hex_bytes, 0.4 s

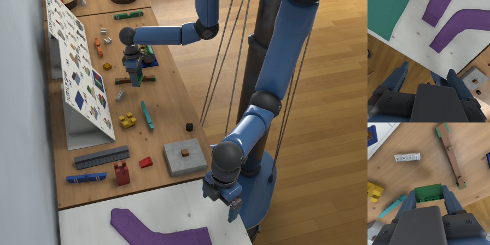R -185 1168 1364, 10 99 -2, 18 0 98, 62. L 122 996 616, 0 100 0, -64 0 77, 94. Base. Camera 1258, 1 73 69, 100 -2 0

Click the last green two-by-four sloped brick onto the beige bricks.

8FDCAC79F7F98355EB710800800800800800800000800800800
